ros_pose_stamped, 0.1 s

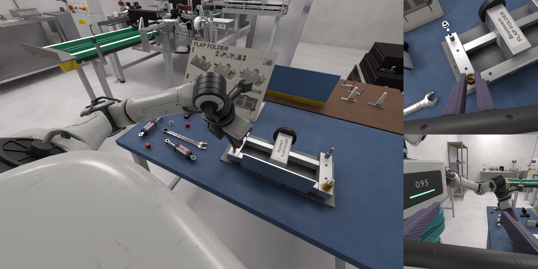R 349 -67 316, -40 91 -11, 91 39 -14, 128. L 472 270 97, 50 0 -87, 1 -100 0, 17. Base. Camera 127 61 481, 50 54 -67, 73 -68 0
right_pose: {position: {x: 0.3494, y: -0.0671, z: 0.3160}, orientation: {x: -0.450, y: -0.596, z: -0.323, w: 0.582}}
right_gripper: {position: 0.1280}
left_pose: {position: {x: 0.4722, y: 0.2695, z: 0.0966}, orientation: {x: -0.966, y: -0.003, z: -0.258, w: 0.001}}
left_gripper: {position: 0.0167}
base: {forward: 0.0000, left: 0.0000, turn_left: 0.000}

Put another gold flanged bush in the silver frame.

right_pose: {position: {x: 0.3494, y: -0.0670, z: 0.3160}, orientation: {x: -0.450, y: -0.596, z: -0.323, w: 0.582}}
left_pose: {position: {x: 0.4715, y: 0.2702, z: 0.0886}, orientation: {x: -0.966, y: -0.003, z: -0.258, w: 0.001}}
left_gripper: {position: 0.0004}
